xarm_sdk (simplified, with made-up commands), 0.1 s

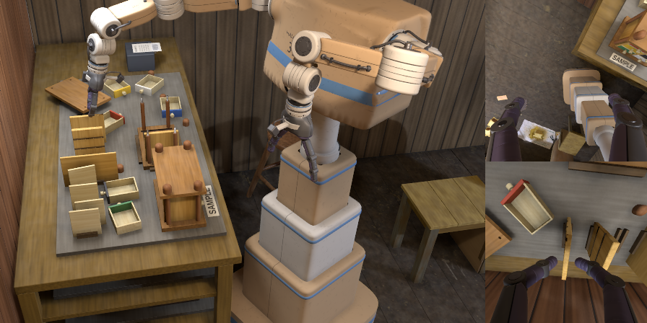R 507 -556 147, 21 -12 -97, 43 90 -2, 26, tips 0 -22 146, 0 21 146. L 360 195 322, 0 0 -100, 0 -100 0, 126, tips 0 75 146, 0 -74 147. Base. Camera 1243 956 1205, -54 -58 -61, -75 66 4
right.set_servo_cartesian([506.6, -556.2, 147.2, -179.0, 14.1, 154.8])
right.set_gripper_position(179)
right.move_thumb(0.0, -21.8, 145.9)
right.move_index(0.0, 21.3, 146.0)
left.set_servo_cartesian([360.0, 195.3, 322.2, -179.9, 0.1, 0.0])
left.set_gripper_position(850)
left.move_thumb(0.0, 74.6, 146.0)
left.move_index(0.0, -74.1, 146.5)
base.move(0.0, 0.0, 0.0)

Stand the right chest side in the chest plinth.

right.set_servo_cartesian([512.2, -558.9, 147.4, -179.7, 14.9, 151.8])
right.set_gripper_position(180)
right.move_thumb(0.0, -22.5, 145.9)
right.move_index(0.0, 21.7, 146.0)
left.set_servo_cartesian([359.8, 195.5, 322.1, -180.0, 0.1, 0.0])
base.move(0.0, 0.1, 0.0)
